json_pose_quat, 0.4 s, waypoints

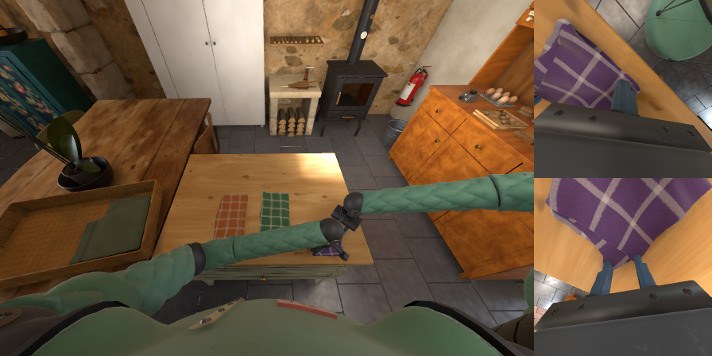R 504 -341 804, 0 0 -100, 66 75 0, 38. L 402 -224 794, 1 0 -100, -49 87 0, 0. Base. Head 0 50. Camera 138 -7 1608, 64 0 -77, 0 -100 0
{"right": {"position": [0.504, -0.341, 0.804], "rotation": [0.001, -0.352, -0.936, -0.002], "gripper": 0.038}, "left": {"position": [0.402, -0.224, 0.794], "rotation": [0.003, -0.256, 0.967, -0.001], "gripper": 0.000}, "base": [0.000, 0.000, 0.000], "head": [-0.002, 0.872]}

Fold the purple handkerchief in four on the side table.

{"right": {"position": [0.504, -0.340, 0.796]}, "left": {"position": [0.402, -0.223, 0.793], "rotation": [0.003, -0.256, 0.967, 0.000]}}
